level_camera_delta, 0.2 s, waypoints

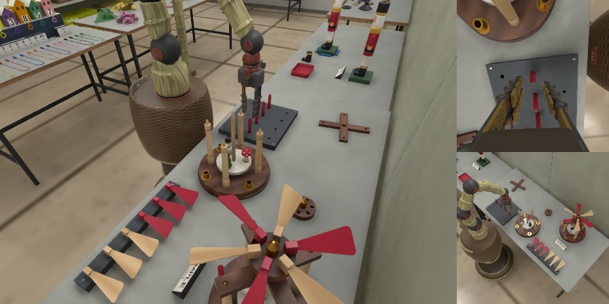R 73 608 953, 0 100 0, -83 0 55, 39. Base. Camera 726, -2 66 75, 100 3 0

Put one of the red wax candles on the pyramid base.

R499539499500500500500 B500500500
